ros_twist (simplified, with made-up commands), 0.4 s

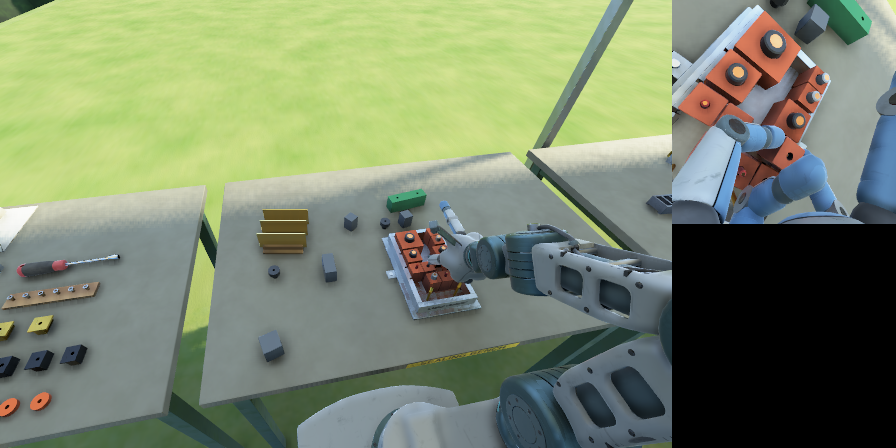R 416 -214 65, 59 -13 -80, -13 -99 7, 23, tips 0 -12 154, 129 0 134, 0 30 161, 24 0 99. Base. Camera 19 148 654, 69 -14 -71, -20 -98 0

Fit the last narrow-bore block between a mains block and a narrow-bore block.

twist: {linear: {x: 0.000, y: 0.000, z: 0.000}, angular: {x: 0.00, y: 0.00, z: 0.00}}
gripper: {position: 0.042}
thumb: {thumb_x: 0.000, thumb_y: -0.057, thumb_z: 0.011}
index: {index_x: 0.000, index_y: 0.000, index_z: 0.000}
middle: {middle_x: 0.000, middle_y: 0.072, middle_z: 0.016}
ring: {ring_x: 0.000, ring_y: 0.000, ring_z: 0.000}
cmd_vel: {linear: {x: 0.000, y: 0.000}, angular: {z: 0.000}}
